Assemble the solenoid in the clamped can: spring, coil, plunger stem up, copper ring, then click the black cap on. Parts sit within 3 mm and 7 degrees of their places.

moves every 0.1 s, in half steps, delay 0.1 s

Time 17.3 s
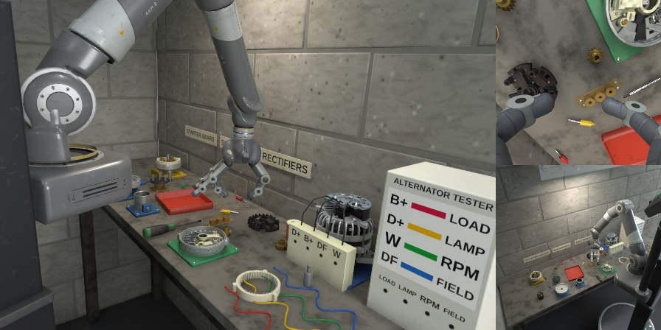C515 R501592501496600500400496492056t500459664i530622659m500538666r470622659e468446450

R601502466500510500500e542526480
R600502464500510500500e542528480
R597502466500508500500e542532482
R588514470500504500500e541536488
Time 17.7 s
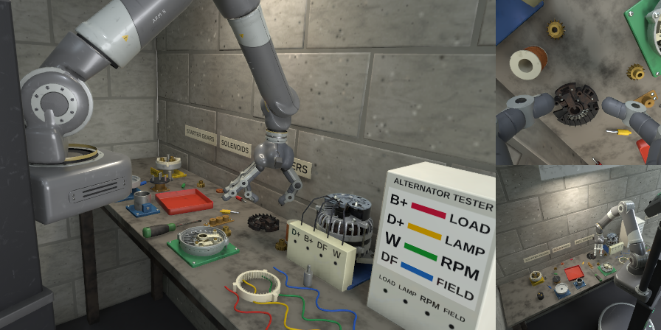C515 R526593492495600500400495500056t500459664i530622659m500538666r470622659e480454444

R573524477500502500500
R544530486
R519528493
R505516497
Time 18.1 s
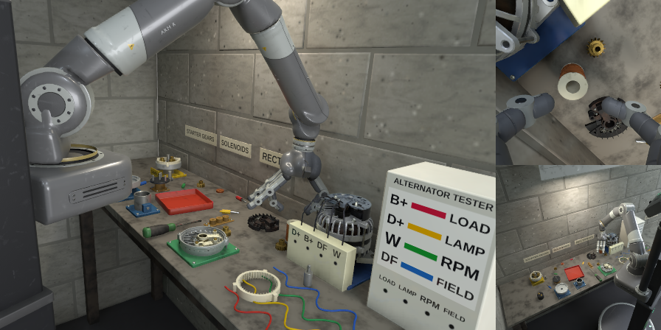C515 R538597488494600500400494502056t500459664i530622659m500538666r470622659e486460443

R500504500
hold
hold
R500512500
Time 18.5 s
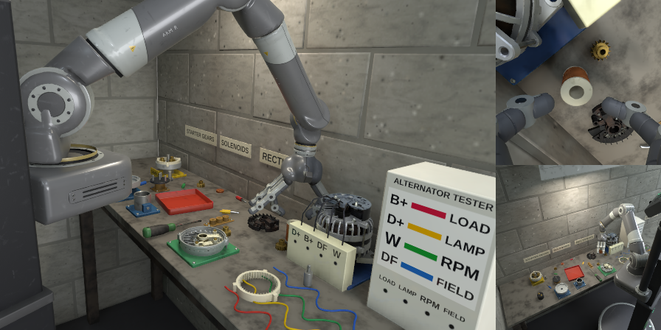C515 R539599488495600500400495502056t500459664i530622659m500538666r470622659e487461444

R499526498
R499534498
R497534499
R498528501
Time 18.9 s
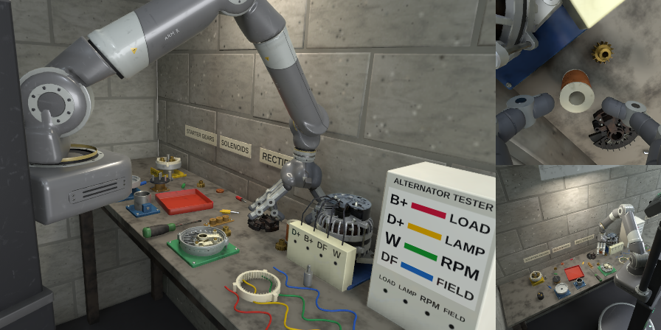C515 R539604487495600500400495502056t500459664i530622659m500538666r470622659e489464444

R500522500
R500512500
hold
hold
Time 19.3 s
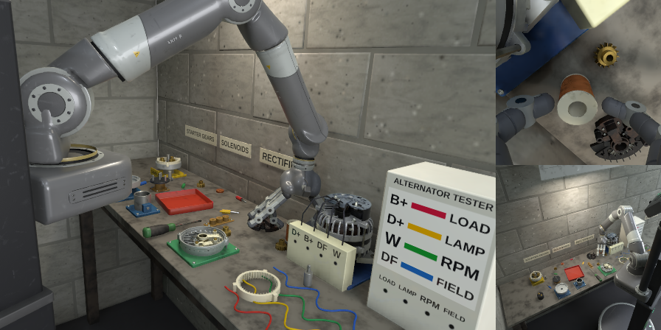C515 R539609487495600500400495502056t500459664i530622659m500538666r470622659e491467445

Rt500502497i500503497m500496494r500503497
Rt500505494m500495494
Rm500495495
Ri500503497m500496498r500503497
Rm500495500
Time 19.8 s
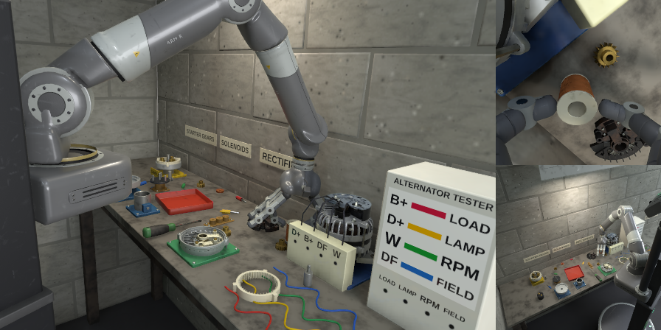C515 R539609487495600500400495502045t500464658i530621660m500533660r470621660e491467445

Rt500496504m500495500
Rt500496505m500495500
Rt500501502i500503497m500497499r500503497
Rt500507498i500500499m500492497r500500499
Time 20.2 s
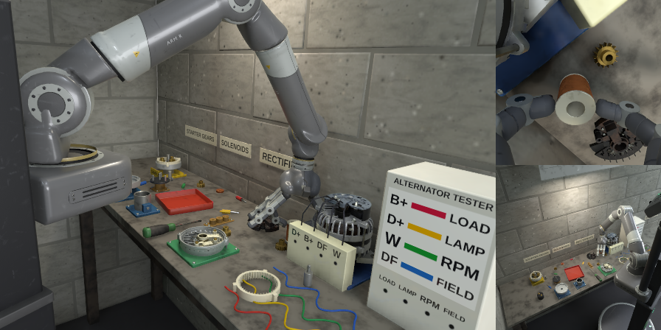C515 R539609487495600500400495502044t500461661i530621660m500528660r470621660e491467445

Rt500512495i500496503m500488494r500496503
Ri500494505m500487494r500494505
Rt500511494i500494504m500486494r500494504
Ri500496503r500496503
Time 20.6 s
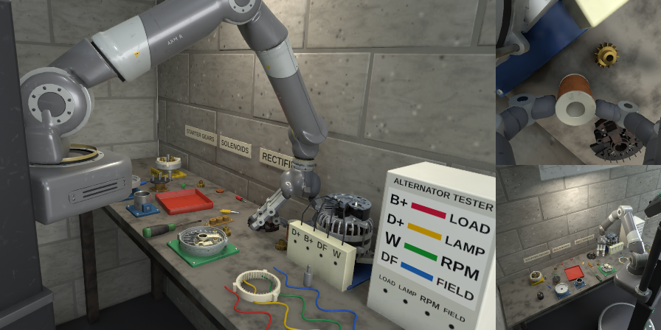C515 R539609487495600500400495502040t500464660i530613667m500527659r470613667e491467445

Rt500510495i500497502r500497502
Ri500495503m500485494r500495503
Rt500509496i500497502r500497502
Ri500497502r500497502
R500496500i500496502r500496502
Ri500498501r500498501
R500496500i500498501r500498501
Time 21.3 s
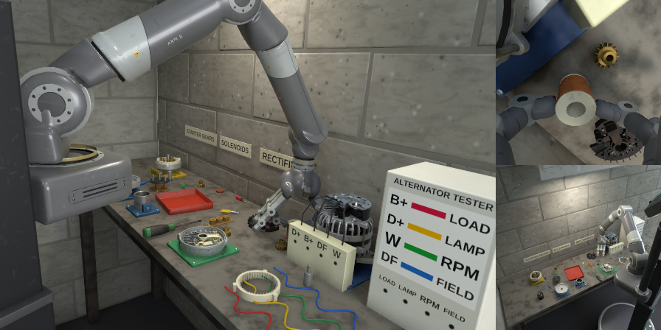C515 R539609487495600500400495502039t500464659i530604672m500527659r470604672e491467445

Ri500497502r500497502
hold
hold
R500484500i500500499r500500499
R500470500
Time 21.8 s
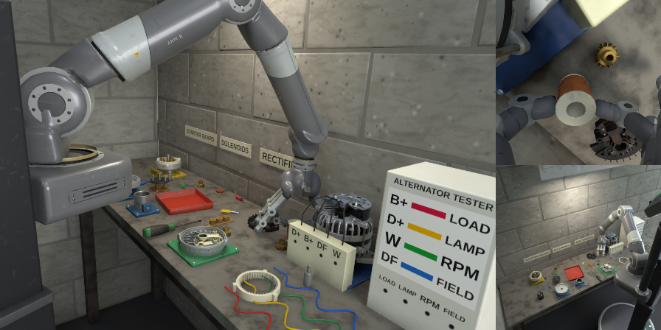C515 R539609487495600500400495502039t500464659i530601674m500527659r470601674e491467445

R497450499i500500499r500500499
R496432500i500496502r500496502
R486422504i500494503r500494503
R469426510
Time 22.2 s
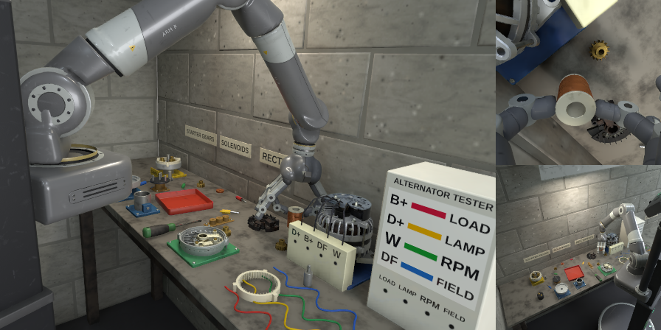C515 R538597488495600500400495502039t500464659i530600674m500527659r470600674e487461443

R445446519
R426468526
R411484531
R403492534
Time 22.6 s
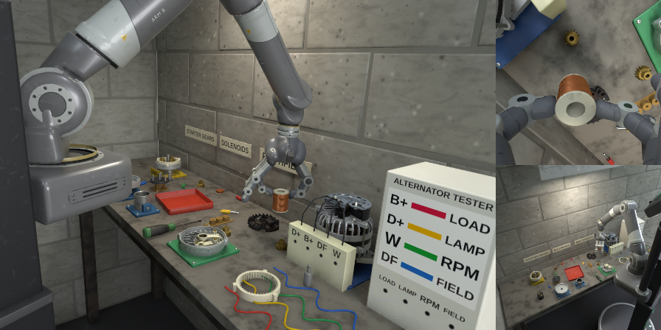C515 R525587492495600500400495502039t500464659i530596676m500527659r470596676e478451443

R400496536
R399496534
R399496534
R399496534
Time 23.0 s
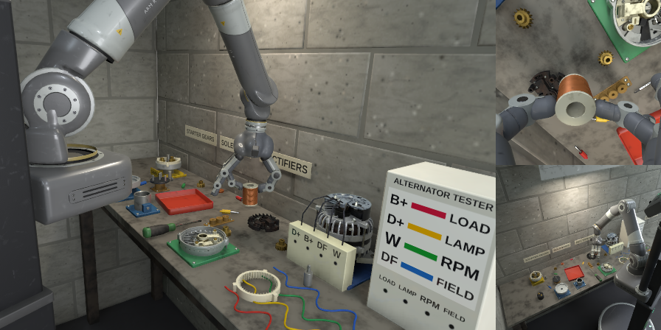C515 R503586500495600500400495502039t500464659i530596676m500527659r470596676e468444446

R402496535e454482524
R401494533
R399494534
R399496534
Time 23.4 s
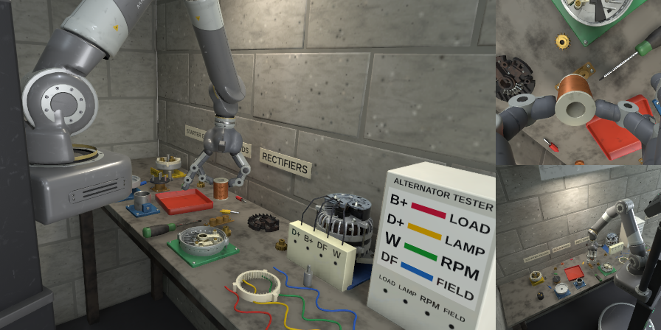C515 R481586508495600500400495502039t500464659i530596676m500527659r470596676e458440451

R402496535
R401496533
R399494534
R399494534
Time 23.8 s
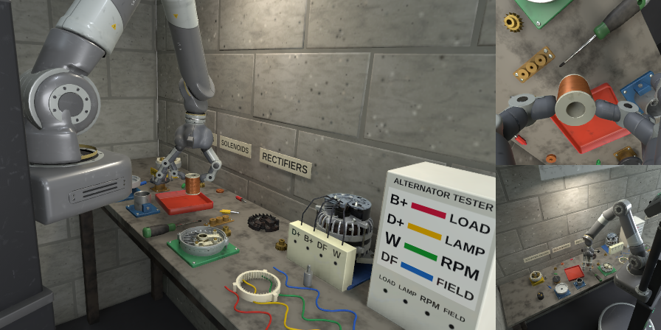C515 R459586515495600500400495502039t500464659i530596676m500527659r470596676e449438456

R400496536i500499500m500485493r500499500
R402496535
R402496535
R403496533
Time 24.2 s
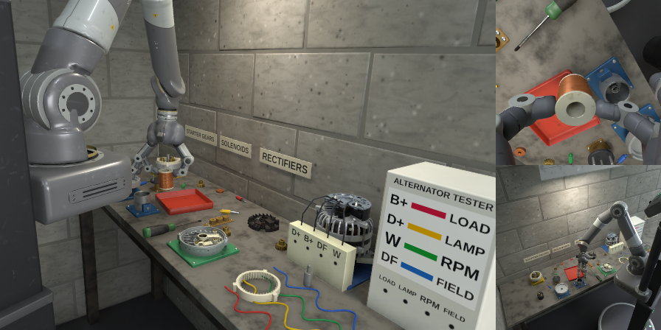C515 R437585523495600500400495502039t500464659i530595676m500527659r470595676e440438462

R412506530
R430516524
R458524515
R485526505
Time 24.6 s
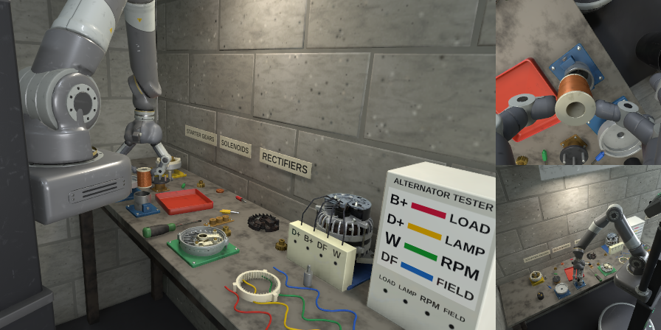C515 R419588529495600500400495502039t500464659i530595676m500527659r470595676e433440468

R497516499
hold
hold
hold
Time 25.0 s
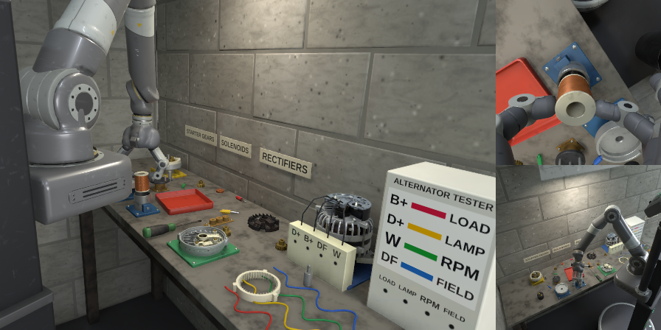C515 R418591529495600500400495502039t500464659i530595676m500527659r470595676e432442472

hold
R502500499
R502500499
hold
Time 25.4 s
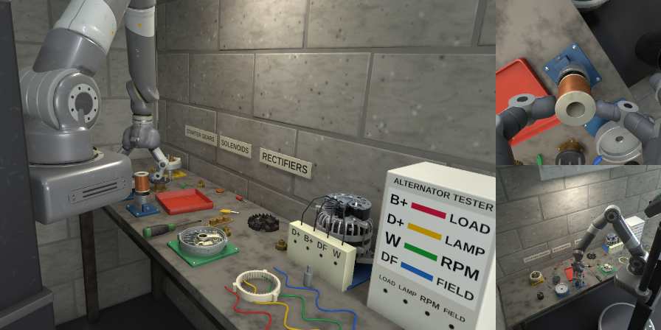C515 R418591529495600500400495502039t500464659i530595676m500527659r470595676e432442472

hold
hold
R500506500
R502514499499500503500
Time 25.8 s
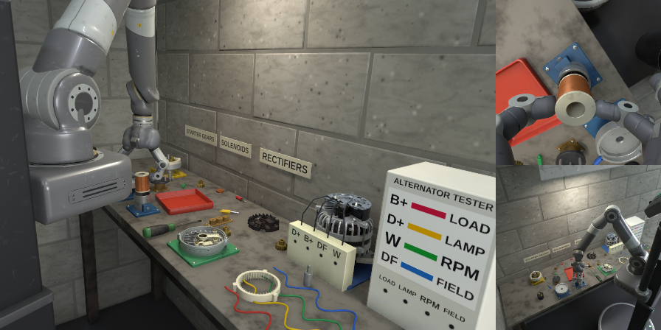C515 R418592529495600500400495502039t500464659i530595676m500527659r470595676e432443472

R502516499
R502514499t500509497m500484492
R499508498
hold
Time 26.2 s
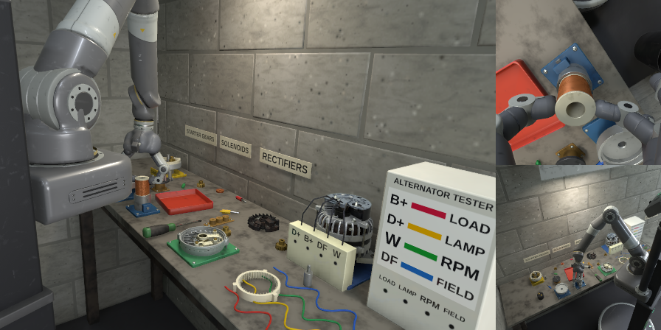C515 R418595529493600500400493502039t500464659i530595676m500527659r470595676e434445474

hold
hold
R500506500
R500518500
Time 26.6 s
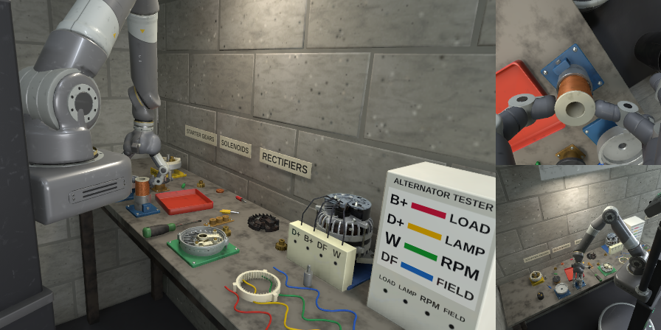C515 R419596529493600500400493502039t500464659i530595676m500526658r470595676e434445475

R500526500
R500526500
R499522498
R500514500
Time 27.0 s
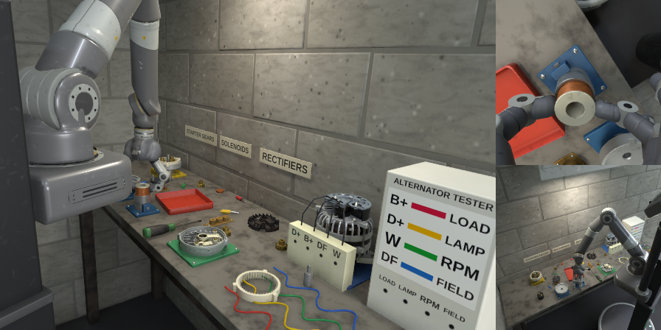C515 R418602529493600500400493502039t500464659i530595676m500526658r470595676e434448478

R500506500
hold
hold
R500502500500502500500t500505499m500492497
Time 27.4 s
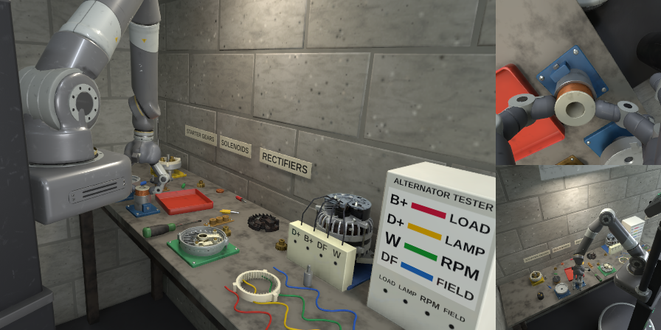C515 R418603529494600500400494502039t500464659i530595676m500526658r470595676e434449480

Rt500500501m500499500
R499502498500502500500t500499502m500501500
R499502498500502500500t500497505m500502499
R501502497500504500500
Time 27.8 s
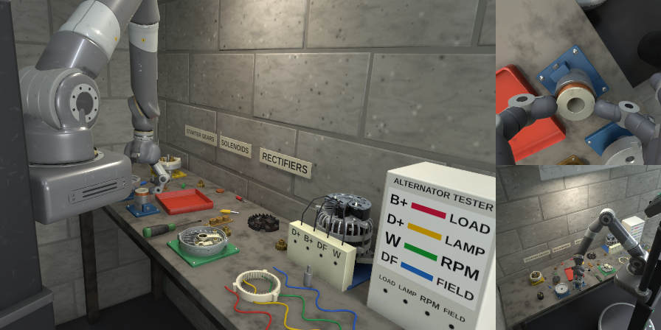C515 R418603529494600500400494503041t500464659i530595676m500528659r470595676e433449480

R501500497e496498500
R499490498m500501500e497492493
R501474497t500495503e502484481
R510454493t500498501e506474466
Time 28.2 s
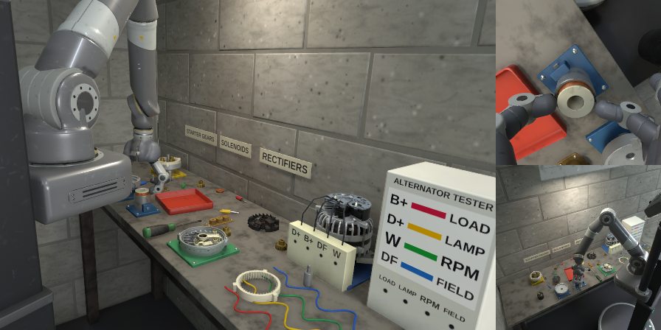C515 R419600529494600500400494505045t500461664i530595676m500530658r470595676e432447478

R522446490t500501498i500513493m500505503r500513493e510468456
R545462479499502503500t500502495i500517491r500517491e520474458
R570482469499506503500t500502496i500517490m500505503r500517490e531482463
R586496462500510500500i500515490r500515490
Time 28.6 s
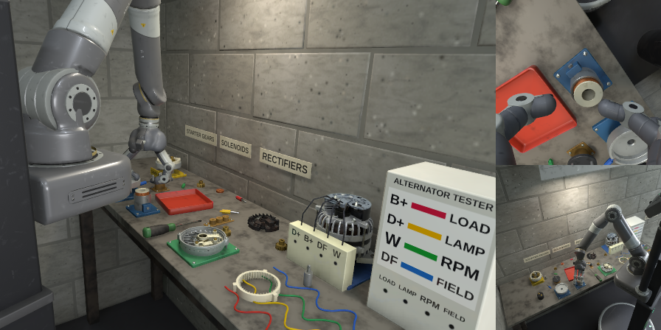C515 R426592526494600500400494506048t500462661i530608669m500534661r470608669e434442470

R595500458500512500500i500513490r500513490
R596500455500514500500i500510492r500510492
R596500455500514500500i500506495r500506495
R593502454500514500500i500504497r500504497
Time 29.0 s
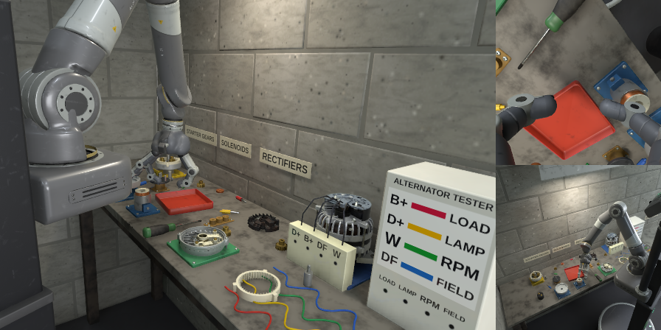C515 R446592517493600501401493515049t500463660i530622659m500535662r470622659e443440463

R593502454498516501500
R592500450498516501500
R592500446500514500500
R587500441499514498500
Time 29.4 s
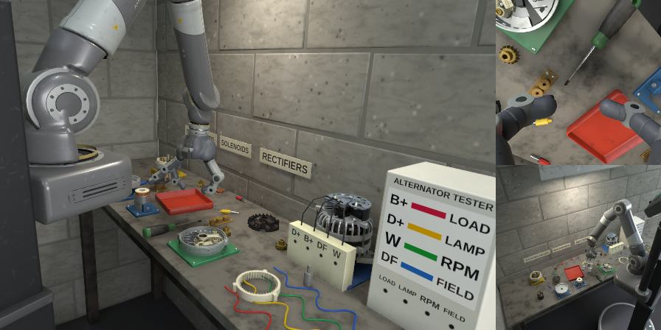C515 R467592506492600502404492526049t500463660i530625657m500535662r470625657e453440456

R585502440499514498500
R582502439500514500500
R582500435500516500500
R580500429500516500500
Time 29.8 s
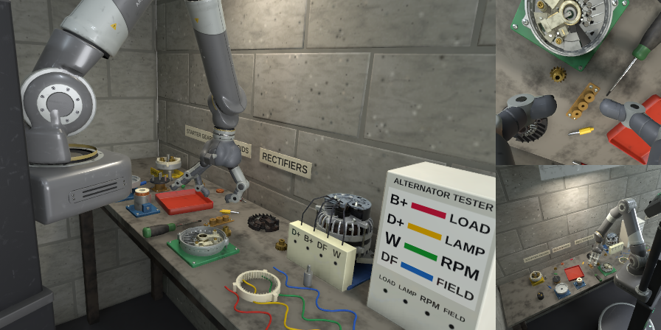C515 R485592493492600503407492537049t500463660i530625657m500535662r470625657e460440447

R577500428500514500500
R574500428500514500500
R573502424499514498500
R569502421499514498500
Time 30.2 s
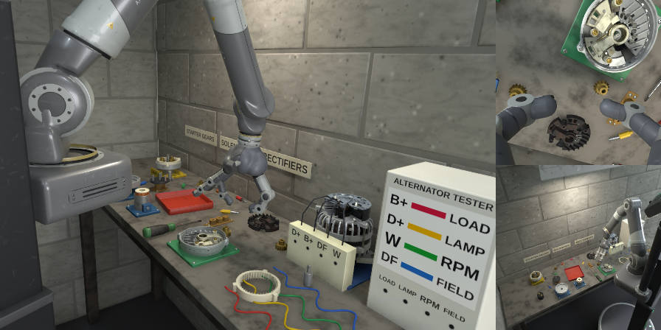C515 R502592476493600504412491547049t500463660i530625657m500535662r470625657e467441438

R567500422500514500500e520506466
R566500420500516500500
R566502420500516500500
R568502419500514500500
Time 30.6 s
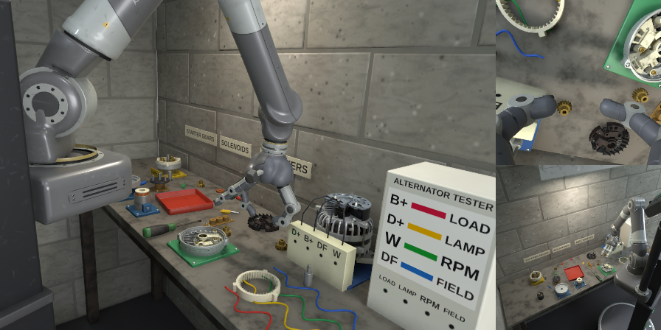C515 R517592459493600505418491557049t500463660i530625657m500535662r470625657e472442429

R569500421500514500500
R569502421499512498500
R565508423499510498500
R554524437500506500500
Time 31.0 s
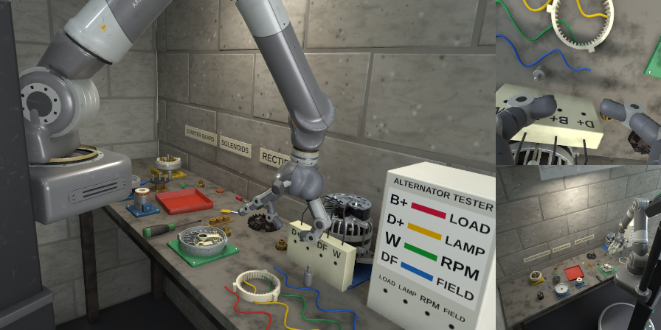C515 R532593441493600506424491564049t500463660i530625657m500535662r470625657e478446421

R540538453
R523540474
R510532489
R502518499
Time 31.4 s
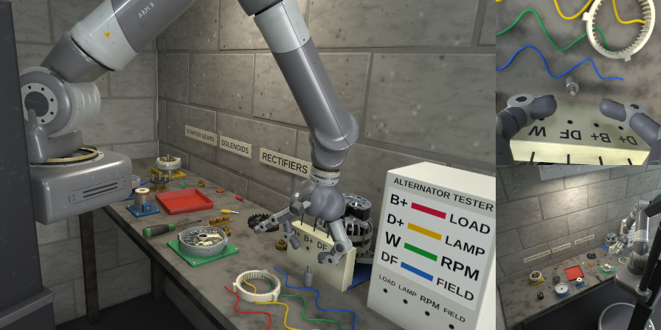C515 R540600433493600506425490565049t500463660i530625657m500535662r470625657e485453415

hold
hold
hold
hold
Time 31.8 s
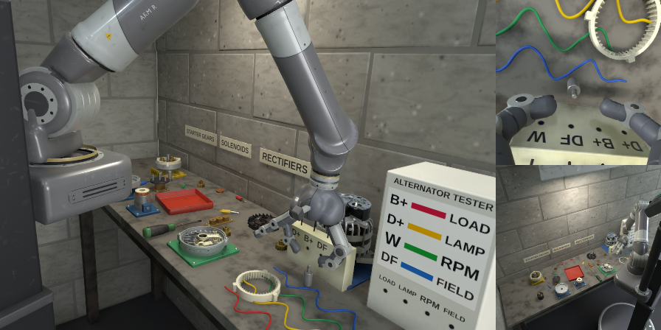C515 R540602433493600506425491565049t500463660i530625657m500535662r470625657e487454415

R501510502t500504498m500496498
R504522503t500512498m500488498
R504530503
R501530502t500508499m500488500
R498526501t500505499m500495500
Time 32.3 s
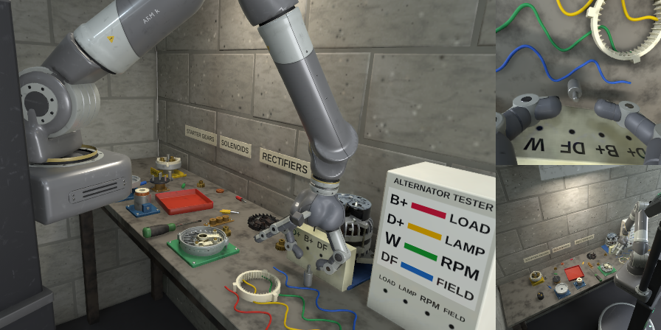C515 R541606433493600506425491565033t500471658i530625657m500527660r470625657e489457415

R497520499m500495500
R500510500
Rt500502500
Rt500503500
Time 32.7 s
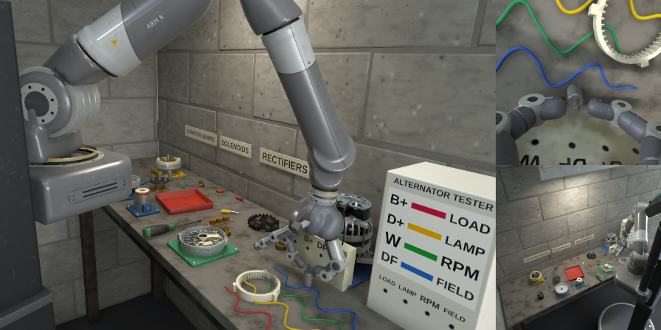C515 R541610433493600506425491565021t500475658i530625657m500520660r470625657e491460416

Rt500500499m500498500
Rt500503498i500497502m500493497r500497502
Rt500501500i500499500m500498500r500499500
Rt500503501i500501499m500498501r500501499
Rt500504501i500502498m500497502r500502498
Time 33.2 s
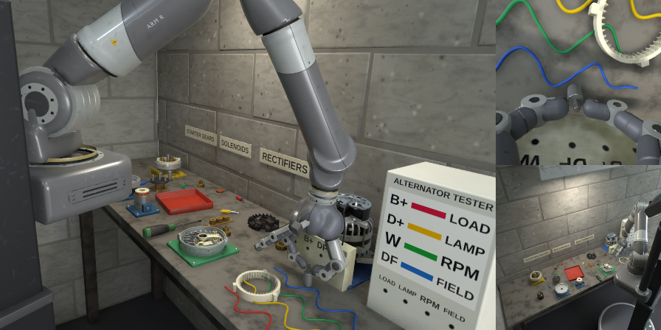C515 R541610433493600506425491565014t500477657i530622659m500515658r470622659e491460416

Rt500505501m500496501
Rt500505500m500495500
Rt500505500m500494500
Rt500505500m500495500
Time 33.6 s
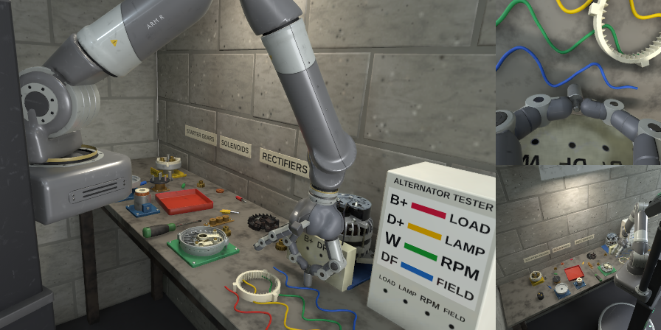C515 R541610433493600506425491565007t500482658i530624657m500512660r470624657e491460416

Rt500501499i500499501m500497498r500499501
Rt500502497i500496504m500494495r500496504
Rt500504496i500493506m500490493r500493506
Ri500492506m500491494r500492506
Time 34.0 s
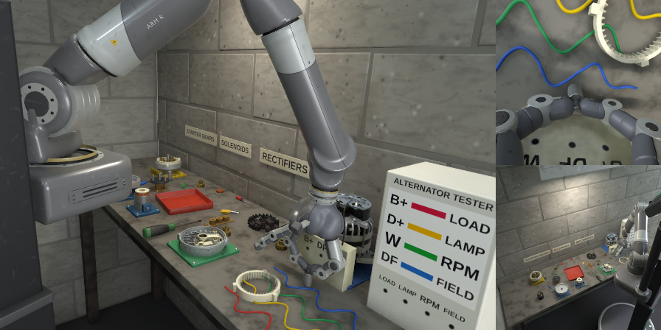C515 R541610433493600506425491565004t500483658i530623659m500510660r470623659e491460416

Rt500506497i500492506m500491495r500492506
Ri500492506r500492506
Ri500492505r500492505
Rt500505498i500492505r500492505
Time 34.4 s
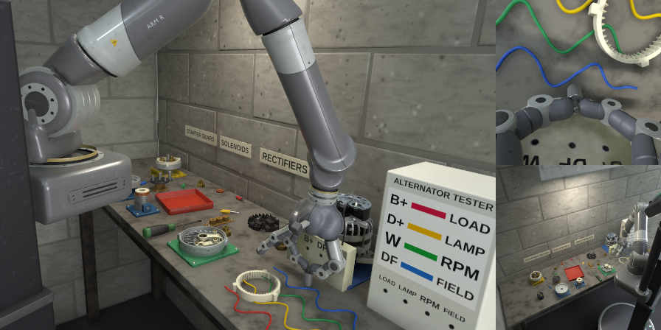C515 R541610433493600506425491565002t500484657i530614665m500510660r470614665e491460416

Ri500492505r500492505
R500492500i500492505r500492505
R500480500i500492504r500492504
R500460500i500491504r500491504
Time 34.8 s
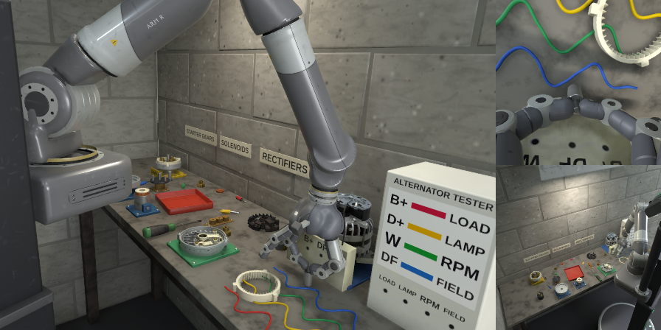C515 R541610433493600506425491565002t500484657i530604671m500510660r470604671e491459416

R498438501
R491426509500502500500
R480424523500504500500
R463438544498510501500
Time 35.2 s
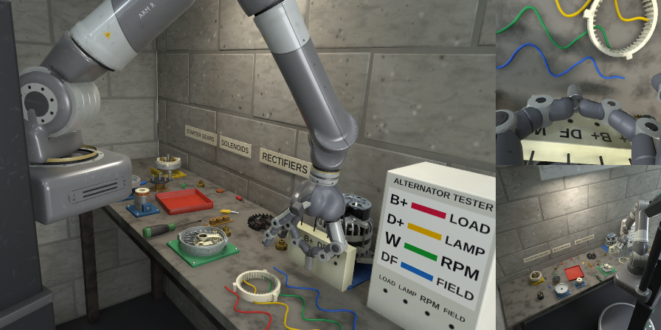C515 R540598434494600506425491566002t500484657i530596675m500510660r470596675e484452415

R446462563498520501500
R434482575501530502500
R431492579501540502500
R429496580500544500500e459476554
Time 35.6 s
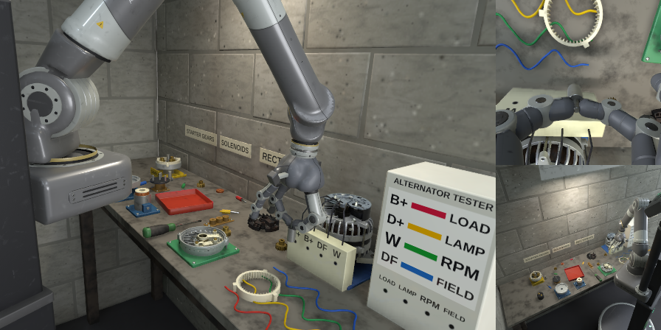C515 R529588446495600507436492576002t500484657i530596675m500510660r470596675e473443422

R428496582500544500500e456478556
R428494582501544502500
R429494580501544502500
R429496580500546500500
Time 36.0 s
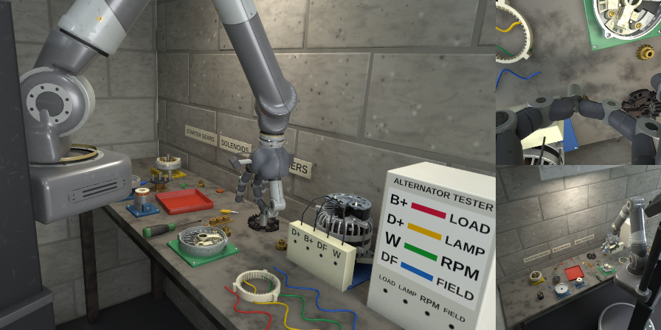C515 R513588464497600508465491593002t500484657i530596675m500510660r470596675e464438434

R427496581500546500500
R426494577501544502500
R422494574501544502500
R421496572500544500500
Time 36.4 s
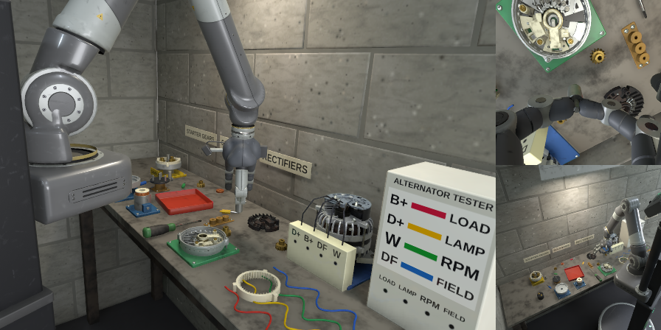C515 R497587482500600508499492600002t500484657i530596675m500510660r470596675e453435444

R420496569500542500500
R420494564503542501500
R422494559503542501500
R420496555500542500500
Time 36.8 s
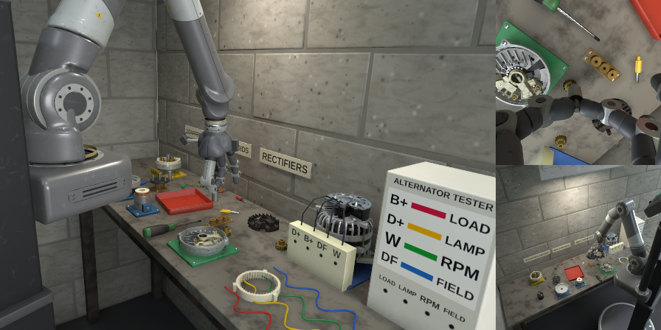C515 R480586497503600509531491595002t500484657i530596675m500510660r470596675e441434452

R417496554500540500500
R416494553500540500500
R413494550500542500500
R409494547501542502500
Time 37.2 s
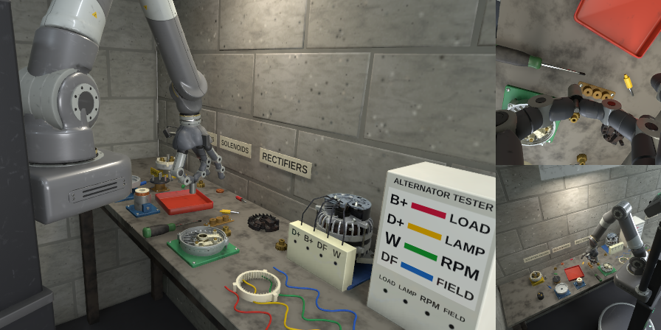C515 R462585509506600507559491580002t500484657i530596675m500510660r470596675e427433459

R405494547501544502500
R403494548500544500500
R402496546500540500500
R404496545500534500500e428514516
